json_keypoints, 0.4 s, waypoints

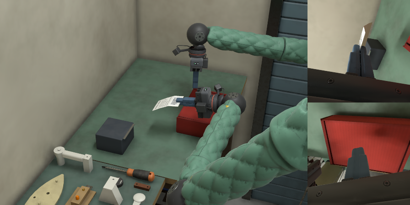R 721 -316 964, -10 19 -98, 46 -86 -21, 0. L 709 -174 967, 96 24 -15, -15 -4 -99, 0. Camera -6 1067 1902, 47 -69 -55, -83 -56 0
{"right": {"points": [733.4, -338.0, 1081.4, 716.6, -306.9, 966.3, 725.7, -324.2, 962.0]}, "left": {"points": [594.1, -203.0, 985.0, 707.6, -174.5, 956.6, 710.5, -173.8, 976.4]}}

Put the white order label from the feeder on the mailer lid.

{"right": {"points": [733.2, -338.2, 1081.5, 716.3, -307.1, 966.4, 725.4, -324.4, 962.1]}, "left": {"points": [527.0, -340.6, 963.6, 641.1, -312.7, 936.9, 643.8, -312.1, 956.8]}}
